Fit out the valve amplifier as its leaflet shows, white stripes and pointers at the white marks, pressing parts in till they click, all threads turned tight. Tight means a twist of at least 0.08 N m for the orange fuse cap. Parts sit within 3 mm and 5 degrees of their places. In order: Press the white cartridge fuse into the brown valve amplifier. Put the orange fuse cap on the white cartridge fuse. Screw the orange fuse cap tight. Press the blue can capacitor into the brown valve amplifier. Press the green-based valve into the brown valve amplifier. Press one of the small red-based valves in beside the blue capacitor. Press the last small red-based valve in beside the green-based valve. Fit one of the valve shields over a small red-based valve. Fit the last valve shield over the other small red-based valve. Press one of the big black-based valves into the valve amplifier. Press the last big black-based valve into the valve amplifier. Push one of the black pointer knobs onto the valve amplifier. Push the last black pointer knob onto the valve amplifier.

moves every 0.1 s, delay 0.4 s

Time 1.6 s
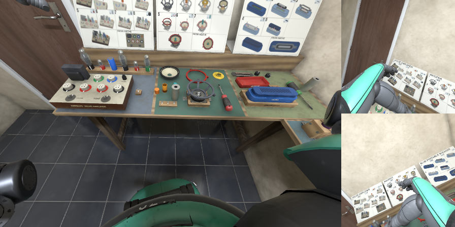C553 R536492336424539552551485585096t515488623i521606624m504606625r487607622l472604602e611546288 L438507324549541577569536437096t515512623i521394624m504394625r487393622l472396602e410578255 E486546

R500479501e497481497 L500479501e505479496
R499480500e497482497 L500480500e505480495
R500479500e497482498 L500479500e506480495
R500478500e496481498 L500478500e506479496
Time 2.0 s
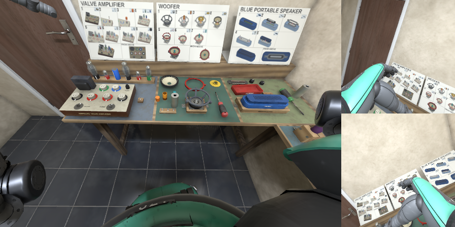C551 R536491340424538553551484585096t515488623i521606624m504606625r487607622l472604602e607548292 L437506327549540577569537437096t515512623i521394624m504394625r487393622l472396602e412579259 E486546

R500478501e496480499 L500478500e506478497
R500479501e496481499 L500479501e505479497
R500481501e496483499 L499481501e505480497
R499481501e495484500 L500481501e506481497
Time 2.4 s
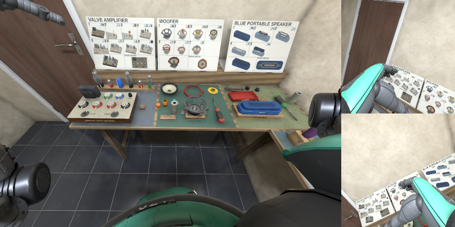C549 R535492343424538552550484585096t515488623i521606624m504606625r487607622l472604602e605550295 L436508331549540577569537437096t515512623i521394624m504394625r487393622l472396602e414580261 E486546

R499482501e494485499 L500483501e507482496
R500486501e495489497 L500487501499500500500e508485493
Re495496499 Le507492495
hold
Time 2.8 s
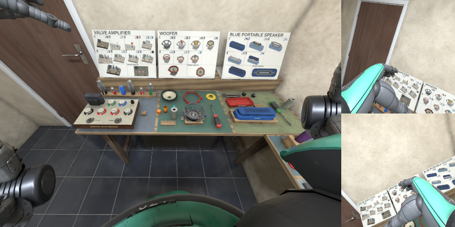C548 R534493346424538552550484585096t515488623i521606624m504606625r487607622l472604602e603552297 L436509334549540577569536437096t515512623i521394624m504394625r487393622l472396602e415581262 E486546

R499501500499500500500
hold
hold
hold
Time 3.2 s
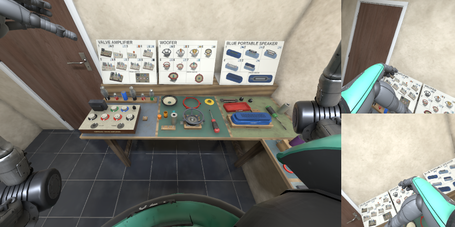C547 R533496349424538553550484585096t515488623i521606624m504606625r487607622l472604602e600556298 L435512336549541577569536437096t515512623i521394624m504394625r487393622l472396602e418584262 E486546

L500499499500500501500
L499503500499501503500
L497511502498502506500e499503494
L494519503496504509500e498506490
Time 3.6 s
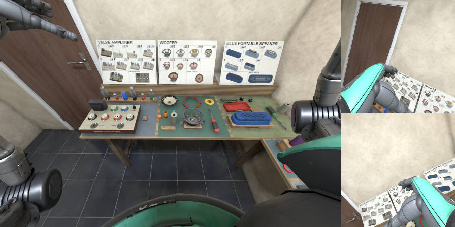C547 R533496349424539552551485585096t515488623i521606624m504606625r487607622l472604602e600556299 L435512336549541577569536437096t515512623i521394624m504394625r487393622l472396602e418584262 E486546

R500500500 L493526503494506513500e495507487
L491532503493507516500e492507483
L488538502492509519500e490508479
L486543499491511521500e489508475
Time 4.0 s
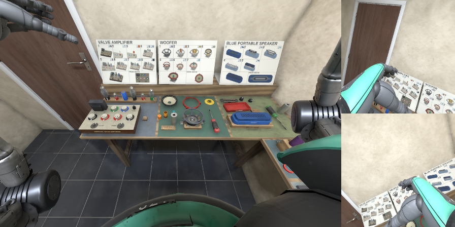C547 R533496349424539552551485585096t515488623i521606624m504606625r487607622l472604602e600556299 L434514336548544576566538436096t515512623i521394624m504394625r487393622l472396602e417585261 E486546

L484548497491513523500e488509472
L483550494492515524500e488508469
L481551491493518525500e487507466
L479551487494519525500e487504464
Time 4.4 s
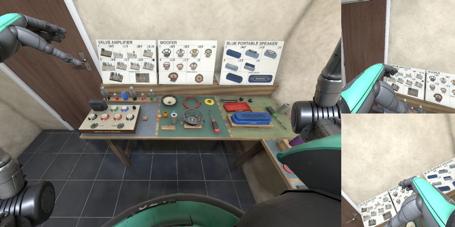C547 R533496349424539552550485585096t515488623i521606624m504606625r487607622l472604602e600556299 L431528337543561566550544426096t515512623i521394624m504394625r487393622l472396602e414588254 E486546

L478550484495520524500e487502463
L478547482497521524500
R500499500 L478543480499522523500
L478539479500522521500e487494465
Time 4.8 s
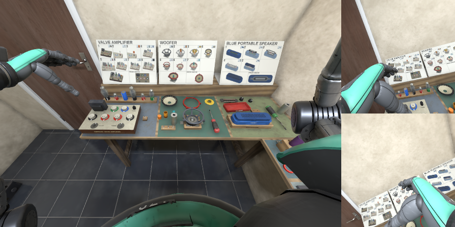C547 R533496349424539552550485585096t515488623i521606624m504606625r487607622l472604602e600556299 L423549335531581550517547413096t515512623i521394624m504394625r487393622l472396602e409591241 E486546

L478534479502522519500e486491467
L479529481503521518500e487490469
L480525482504519517500e489489472
L482520483505517515500e490488475
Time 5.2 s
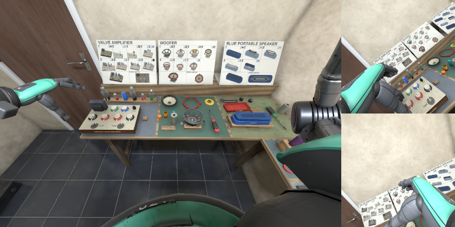C547 R533497349424539552550485585096t515488623i521606624m504606625r487607622l472604602e600556299 L414569327514591539475541412096t515512623i521394624m504394625r487393622l472396602e404592226 E486546

L483516485506515513500e491488477
L486513487506514511500e492488481
L488510490505512510500e493489485
L490507492504510508500e494490489
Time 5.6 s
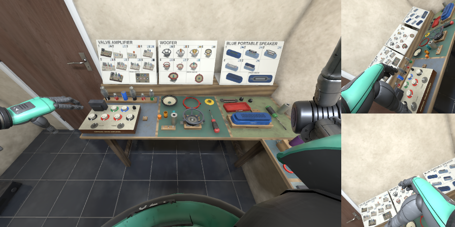C547 R533496349424539552550485585096t515488623i521606624m504606625r487607622l472604602e600556299 L405582319501591541441533427096t515512623i521394624m504394625r487393622l472396602e399588213 E486546

L492505494503507506500e495492491
L494503496503505504500e497494494
L497501498e498497496
L499500499501501501500
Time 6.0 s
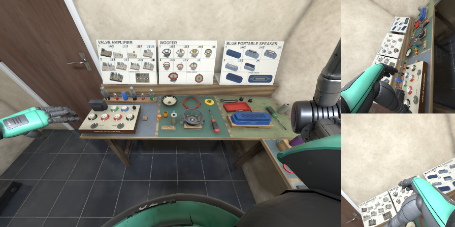C547 R533496349424539552550485585096t515488623i521606624m504606625r487607622l472604602e600556299 L398587314495587549422527443096t515512623i521394624m504394625r487393622l472396602e396583204 E486546

hold
hold
R500500500
R499504502500500499500
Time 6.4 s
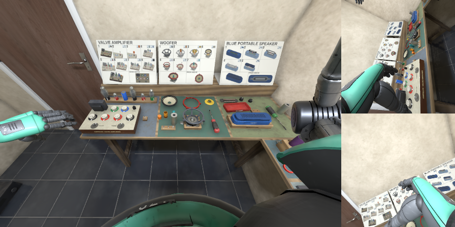C547 R533496349424539552550485585096t515488623i521606624m504606625r487607622l472604602e600556299 L396589313494585553416524451096t515512623i521394624m504394625r487393622l472396602e395580202 E486546

R496513507500500495500e495508500
R493527514499500489500e490515500
R489543521498499483500e487523499
R486559524497498477500e484530495
R483574523495496472500e481536491
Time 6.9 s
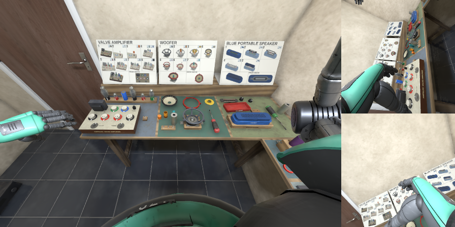C547 R533497349424539552550484585096t515488623i521606624m504606625r487607622l472604602e600556299 L396589313493584553416524451096t515512623i521394624m504394625r487393622l472396602e395580201 E486546

R482585518495495468500e478540486
R481596511494492465500e477545479
R482601501493490462500e475546472
R483601490493487461500e474544465
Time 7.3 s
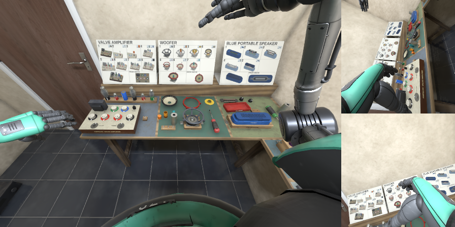C547 R529514356434557550544476586096t515488623i521606624m504606625r487607622l472604602e595565298 L396589313493584553416524451096t515512623i521394624m504394625r487393622l472396602e395580201 E486546

R485597478492485461500e475541459
R487590470491484463500e476536456
R489578464492483466500e477530454
R490566462492483470500e479524455
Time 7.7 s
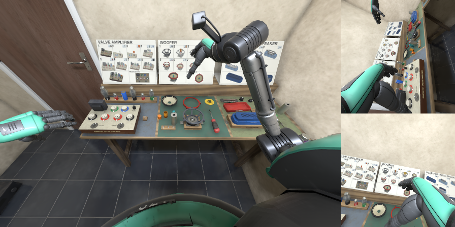C547 R523554361465586537520468593096t515488623i521606624m504606625r487607622l472604602e585583289 L396589313493585553416524451096t515512623i521394624m504394625r487393622l472396602e395580201 E486546

R493553463492484474500e482518459
R495540468493486479500e485512466
R496529475495489484500e489508473
R498517483497493489500e492504483
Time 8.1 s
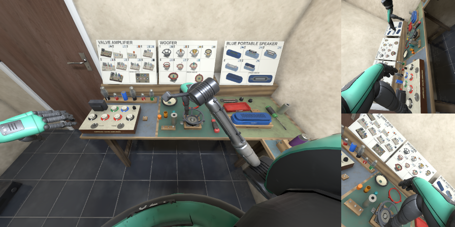C547 R519592349507597523482479596096t515488623i521606624m504606625r487607622l472604602e576598271 L396589313493584553416524451096t515512623i521394624m504394625r487393622l472396602e395580201 E486546

R499507491498497495500e496502492
Re498500498
hold
R500500501500500500500
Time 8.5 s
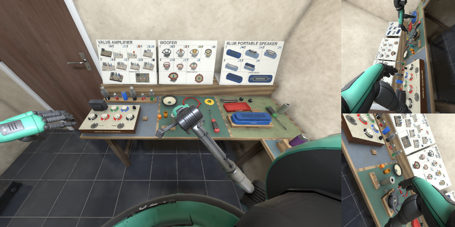C547 R517610335533593518459497591096t515488623i521606624m504606625r487607622l472604602e569604257 L396589313493584553416524451096t515512623i521394624m504394625r487393622l472396602e395580201 E486546

hold
B501502499
B505507497
B512516493
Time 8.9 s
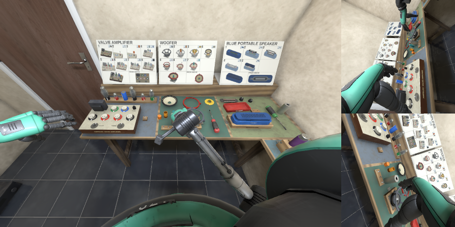C547 R517612332537591518456500590096t515488623i521606624m504606625r487607622l472604602e568605254 L396589313493584553416524451096t515512623i521394624m504394625r487393622l472396602e395580201 E486546

B518524488
B524532484
B529539482
B534545479
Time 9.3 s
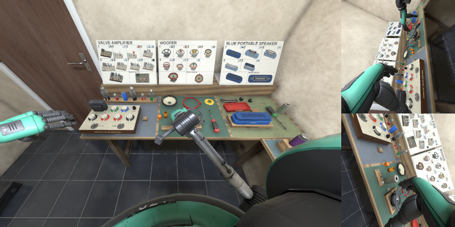C547 R517612333537591518456500590096t515488623i521606624m504606625r487607622l472604602e567605255 L395589313493584553416524451096t515512623i521394624m504394625r487393622l472396602e394580202 E486546

B538549476
B541553474
B542555474
B543556473
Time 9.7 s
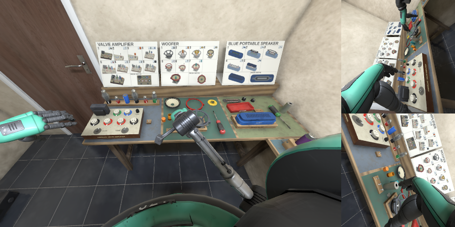C547 R517612333537591518456500590096t515488623i521606624m504606625r487607622l472604602e568605255 L395589313493584553416524451096t515512623i521394624m504394625r487393622l472396602e394580202 E486546

B544556473
B542555474
B539552475
B536548477
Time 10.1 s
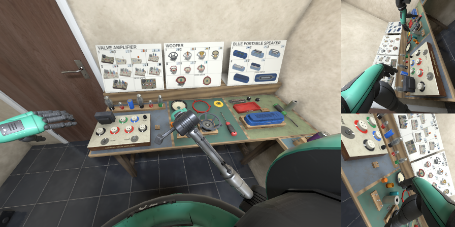C547 R517612333537591518456500590096t515488623i521606624m504606625r487607622l472604602e568605255 L396589313493584553416524451096t515512623i521394624m504394625r487393622l472396602e395580201 E486546

B533543480
B527536483
B521529486
B515521490
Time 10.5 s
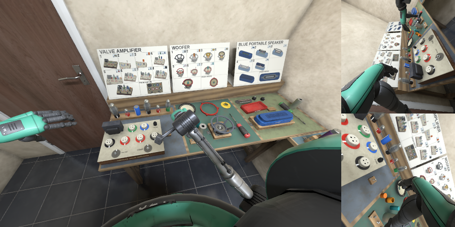C547 R517612332537591518456501590096t515488623i521606624m504606625r487607622l472604602e569604254 L396589312494585553416524451096t515512623i521394624m504394625r487393622l472396602e395580201 E486546

B510512494
hold
hold
hold
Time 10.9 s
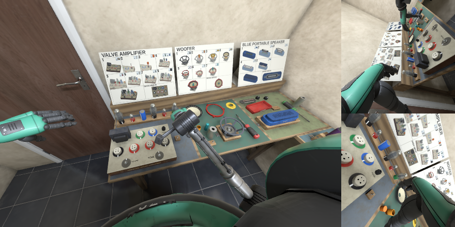C547 R518612332537591517456501590096t515488623i521606624m504606625r487607622l472604602e570604254 L396589312494585553416524451096t515512623i521394624m504394625r487393622l472396602e396580201 E486546

hold
hold
hold
hold
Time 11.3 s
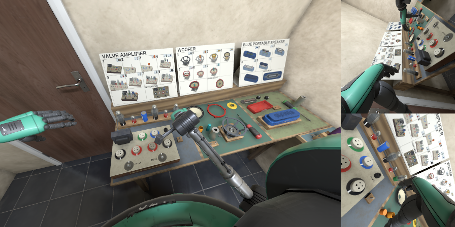C547 R517612333537591518456500590096t515488623i521606624m504606625r487607622l472604602e568605254 L396589313494585553416524451096t515512623i521394624m504394625r487393622l472396602e395580201 E486546

hold
hold
Ri499500500m500496500
Ri498500500m500476497r500484501l500495502
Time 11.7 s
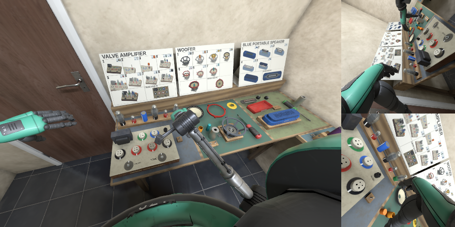C547 R517612333537591518456500590096t515488623i521606624m504606625r487607622l472604602e569605254 L396589313493584553416524451096t515512623i521394624m504394625r487393622l472396602e395580201 E486546

Ri496500500m501450480r500456492l502471507
Ri495500500m502447456r502439465l506443491
Rm502468458r503455448l507443463
Rm501490476l504470455
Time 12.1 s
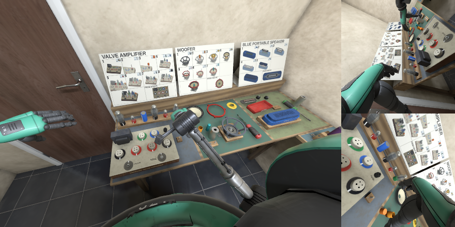C547 R517612333537591518456500590096t515488623i521606624m504605625r487607622l472604602e568605255 L396589313493584553416524451096t515512623i521394624m504394625r487393622l472396602e395580201 E486546

Rm500498493l500494469
Rm500499495l500500491
Rt500501501i500498501r500501496l501501496
R500505501500501501500t500507501i500493501
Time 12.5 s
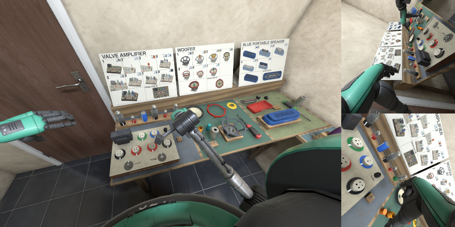C547 R517612333537591518456500590072t515488623i516604624m506546585r489542587l478544591e568605254 L396589313493584553416524451096t515512623i521394624m504394625r487393622l472396602e395580201 E486546

R499512503499503501500t500512502i500488501
R499521504499505502500t500514501i500488500
R498527504499507503500i500489500
R499534504498508504500i500489500
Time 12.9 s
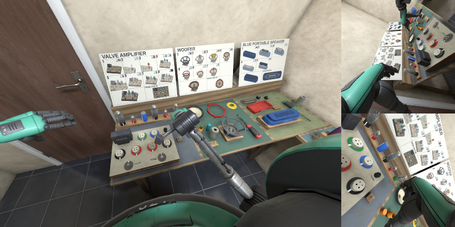C547 R517612333537591518456500590070t515488623i515603625m506544575r490540569l479538562e568605254 L396589313493584553416524451096t515512623i521394624m504394625r487393622l472396602e395580201 E486546

R499537505498509504500t500504499i500489500
R499534505499508504500t500509500i500489500e501500497
R498528504499507503500t500511500i500489500e507499505
R499520503500504502500t500510500i500494500e507498506
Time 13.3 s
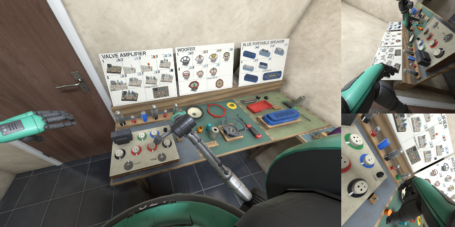C547 R517620334536592514462500593047t515504626i515588626m506544574r490540567l479539560e567605252 L396589313493584553416524451096t515512623i521394624m504394625r487393622l472396602e395580201 E486546

R500513502500502502500t500510500i500496500
R500506500500501501500t500510500
R500502499t501507499i501489498m500500499r500500499l500500499
Rt500501500i500499500m501500500l500499500
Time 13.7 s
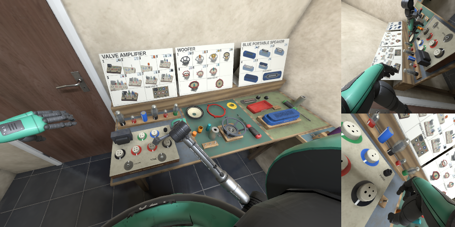C547 R516634335532594508473501596032t515512625i515573626m506544574r490540567l479539560e567605251 L396589313493584553416524451096t515512623i521394624m504394625r487393622l472396602e395580201 E486546

Rt499501500i499502500m500500501
R500500500i499501500m500500501
R501506500t500505500i500495500
R501513500t500506500i500496500
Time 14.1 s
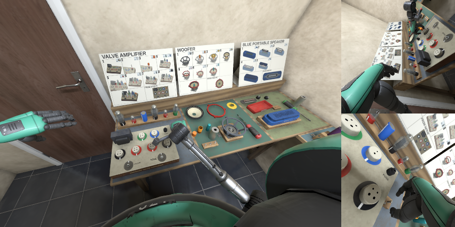C547 R516638336531595507475501597017t516523624i516567625m506544574r490540566l479539559e568605251 L396589313493584553416524451096t515512623i521394624m504394625r487393622l472396602e395580201 E486546

R501514501t500506500i500496500
R500510501t500503499i500497499l500501500
R500504500t501513496i502486496m500500498r500500498l500501498
Rt500501500i500499500m500500499r500500501l500501500
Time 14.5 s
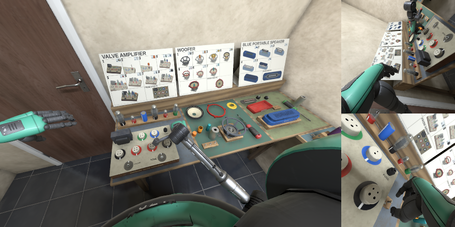C547 R516639336531595507475501597014t515525625i515566625m506544575r490540566l479539560e568605251 L396589313493584553416524451096t515512623i521394624m504394625r487393622l472396602e395580201 E486546

R500500500t501509498i501493498m500500498r500500499l500500499
Rt501510497i501492497m500500497r500500497l500500497
Rt500496501i499506501m500500501r500500501l500499501
Rt499492502i499509502l500500502
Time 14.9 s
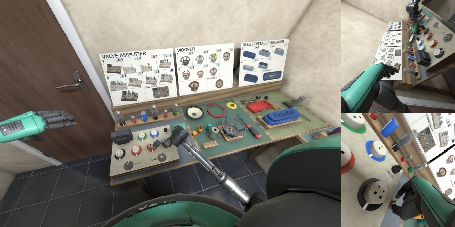C547 R516643336531595507475501597002t515533623i516558624m506544574r490540565l479539559e568605250 L396589313493584553416524451096t515512623i521394624m504394625r487393622l472396602e395580201 E486546

Rt499491502i499509502r500500502
Rt500502501i500499501
Rt500506500
Rt500507500i500495500
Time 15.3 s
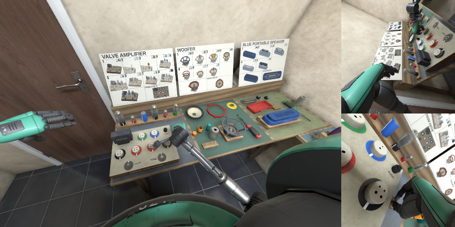C547 R516643336531595507475501597000t516537623i516556624m507544572r490540564l478539557e568605250 L396589313493584553416524451096t515512623i521394624m504394625r487393622l472396602e395580201 E486546

Rt500506500i500495500
Rt500505500i501495500
Rt500505500i501494500
Rt500503499i500496499
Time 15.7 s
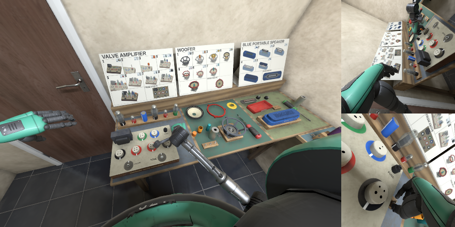C547 R516643336531595507475501597003t515534625i516561626m507544574r490540566l478539560e568605250 L396589313493584553416524451096t515512623i521394624m504394625r487393622l472396602e395580201 E486546

Rt501507497i501492497m500500498r500500498l501500498
Rt502510496i502490496m500500497r500500497
Rt501510496m500500497r500500497l501500497
Rt501511497i502490497m500500497r500500497
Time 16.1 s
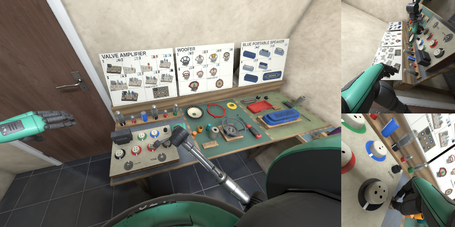C547 R516643336531595507475501597000t515539625i516557627m507544574r490540566l478539560e568605250 L396589313493584553416524451096t515512623i521394624m504394625r487393622l472396602e395580201 E486546

Rm500500497r500500497l500500498
Rm500500497r500500497l500500498
hold
Ri501489496m500500497r500500497l500501498
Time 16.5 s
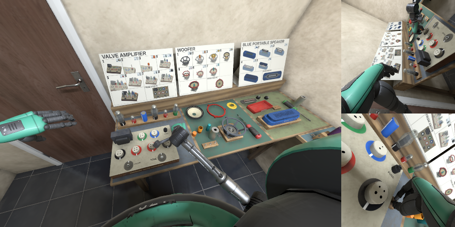C547 R516643336531595507475501597000t515539624i517555626m507544571r490540563l479539557e568605250 L396589313493584553416524451096t515512623i521394624m504394625r487393622l472396602e395580201 E486546

R500499500
R500496500m500500497r500501498l500501498
R500493500
R500490500t502511496m500501498r499501499l500501498
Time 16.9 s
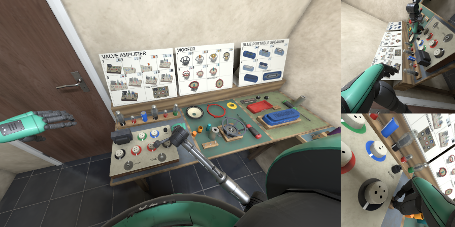C547 R516643336531595507475501597000t515540625i517556626m507544568r491540560l479540555e568605250 L396589313493584553416524451096t515512623i521394624m504394625r487393622l472396602e395580201 E486546

R499485500501499500500
R498476500501497500500
R492469502501495500500m500500499r500502499
R480466506502494500500
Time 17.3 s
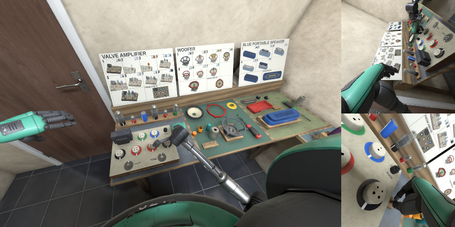C547 R516641336531595507475501597000t515539625i516555626m507544564r491541557l478541552e568605250 L396589313493584553416524451096t515512623i521394624m504394625r487393622l472396602e395580201 E486546

R468467509502493500500e483499526
R465470510502493500500e486496535
R467477510502494500500e488494534
R472488509502495500500e492493528
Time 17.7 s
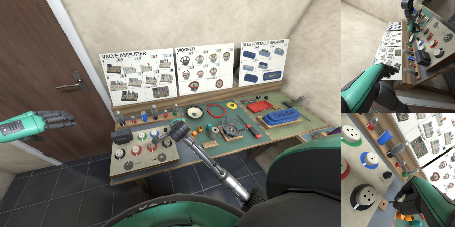C547 R514631337530595510471499596000t515540625i516555626m507545563r490542556l478542551e568605252 L396589313493584553416524451096t515512623i521394624m504394625r487393622l472396602e395580201 E486546

R479497507501496500500e496494520
R490505504501497500500e501497509
R497508501e503500501
hold
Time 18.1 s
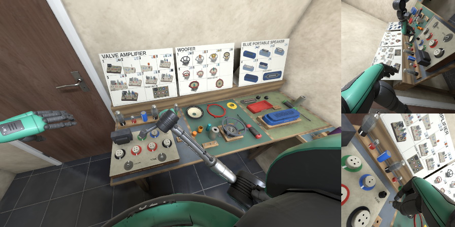C547 R500620341529594516462496592000t515540625i516555626m507545563r490543556l478542551e562603265 L396589313493584553416524451096t515512623i521394624m504394625r487393622l472396602e395580201 E486546

hold
hold
R500502500501500502500
R500505500503500502500
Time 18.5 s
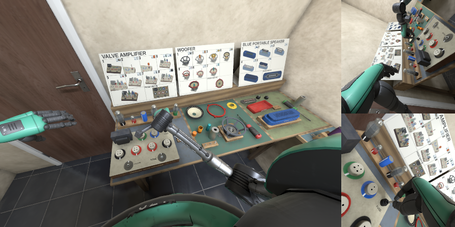C547 R496622343529594518459495591000t515540625i516555626m507545563r490543556l478542551e561602270 L396589313493584553416524451096t515512623i521394624m504394625r487393622l472396602e395580201 E486546

R500505500
R500504500501500501500
R500505500
R500506500
hold
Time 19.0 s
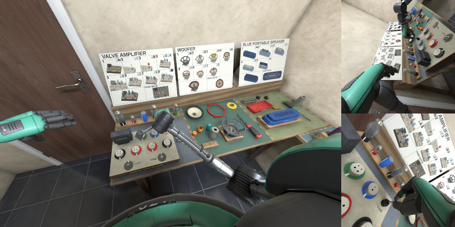C547 R496623343527594520459493591000t515540625i516555626m507545563r490543556l478542551e562602269 L396589313493584553416524451096t515512623i521394624m504394625r487393622l472396602e395580201 E486546

hold
hold
hold
R500504500
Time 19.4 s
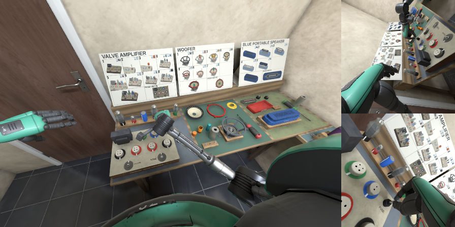C547 R496625343527594521459492591000t515540625i516555626m507545563r490543556l478542551e563602268 L396589313493584553416524451096t515512623i521394624m504394625r487393622l472396602e395580201 E486546

R500508500
R500509500
R500507500
hold
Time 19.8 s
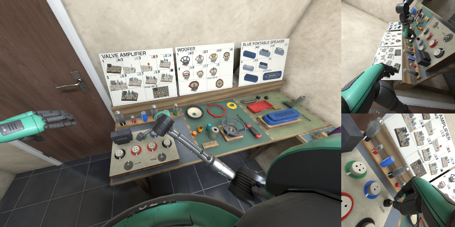C547 R496626343526594521459492591000t515540625i516555626m507545563r490543556l478542551e563602268 L396589313493584553416524451096t515512623i521394624m504394625r487393622l472396602e395580201 E486546

hold
Rt503510497
hold
Ri501490497
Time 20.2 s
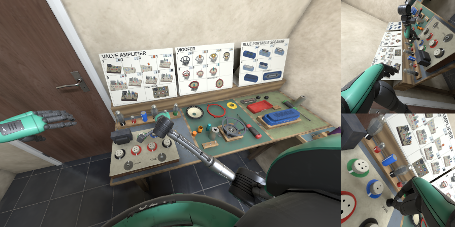C547 R496629343527594521459492591000t515540625i516555626m507545563r490543556l478542551e563603267 L396589313493584553416524451096t515512623i521394624m504394625r487393622l472396602e395580201 E486546

Rt502504499i500499500m500499504
Rt501486502i500515502m499497520r500500501
Rt500472503i502535501m497521552r500499504l500499501
Rt498454499i506544498m497554555r500497505l501499503
